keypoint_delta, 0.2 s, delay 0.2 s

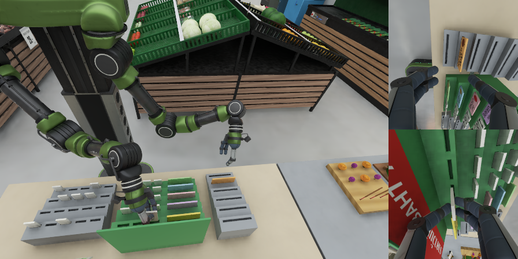R -114 663 225, 27 96 -12, -11 15 98, 2, tips 0 -10 144, 12 9 146, -12 9 146. L 190 713 506, -15 97 -19, 14 -17 -98, 56, tips 0 37 145, 12 -36 147, -12 -35 146. Base. Camera 1730, 4 72 69, 100 -5 0

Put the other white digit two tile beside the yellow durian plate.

R501505499500501504501499495t500506497i500494497m500493497 L500500500500499496499501505t500500500i500500500m500500500 B500500500
